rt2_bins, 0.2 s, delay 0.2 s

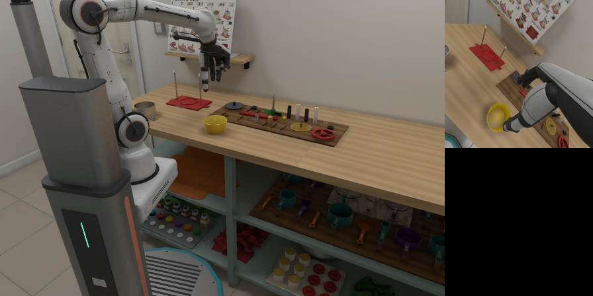R 492 -156 1080, 0 1 -100, 100 0 0, 117, tips 22 -3 177, 34 135 178, 9 135 178, -14 57 92, -30 56 83. Base. Camera -795 -582 1495, 84 25 -48, 27 -96 -3

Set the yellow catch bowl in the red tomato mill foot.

0 123 124 94 129 126 128 30 128 128 128 128 128 128 128 128 128 128 128 128 128 128 128 128 128 128
